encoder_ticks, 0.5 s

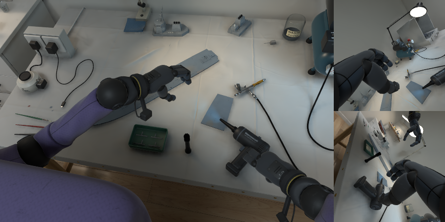R joints -4 98 -31 108 -158 -20 -152, 422 -421 152, 47 9 -88, 49 80 34, 53, tips 17 6 106, 26 75 107, 7 75 107. L joints 55 -11 -49 85 12 -61 30, 548 -178 296, 32 -37 -87, -73 49 -47, 44, tips 16 -10 105, 26 -70 106, 7 -70 106. Torso joints 345. Camera 93 -313 896, 52 21 -83, 22 -97 -11
1999,3166,1700,3282,253,1817,314,53,17,6,106,26,75,107,7,75,107,2679,1920,1490,3020,2180,1352,2387,44,16,-10,105,26,-70,106,7,-70,106,345

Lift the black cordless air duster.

2199,3130,1486,3264,274,1802,280,53,17,6,106,26,75,106,7,75,106,2678,1917,1493,3021,2179,1350,2384,44,16,-10,105,26,-70,106,7,-70,106,345
